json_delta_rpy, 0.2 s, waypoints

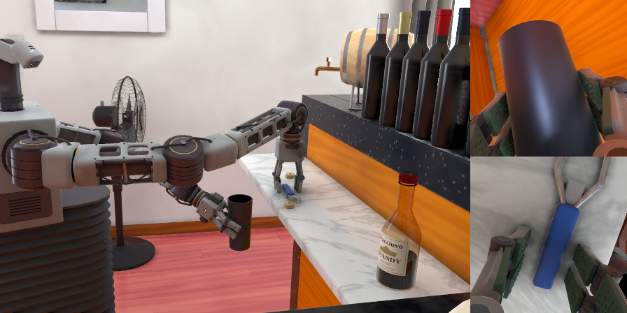R 759 -329 827, 0 0 -100, -91 42 0, 52. L 647 -228 674, 53 -73 -43, 81 58 1, 74. Camera -88 -1406 1290, 50 83 -26, 86 -51 2

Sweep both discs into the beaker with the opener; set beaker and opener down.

{"right": {"position": {"x": -0.2, "y": 0.6, "z": 0.2}, "rotation": {"roll": 0.0, "pitch": 0.0, "yaw": 0.4}, "grip": 0.11}, "left": {"position": {"x": 0.3, "y": -0.2, "z": 0.8}, "rotation": {"roll": 0.4, "pitch": 0.4, "yaw": -0.1}, "grip": 0.58}}
